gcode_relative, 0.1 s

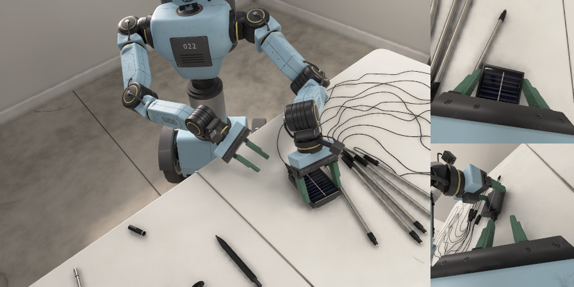R 569 265 49, 42 82 -38, 71 -56 -43, 33. L 644 424 30, 43 27 -86, 54 -84 1, 87. Camera 1159 295 767, -67 -17 -73, -12 99 -12

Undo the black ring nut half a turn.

T1 G91 G1 X2.8 Y4.5 Z-3.3
T2 G91 G1 X-5.4 Y-3.5 Z-0.6 A0.1 B0.0 C3.7 S75.0
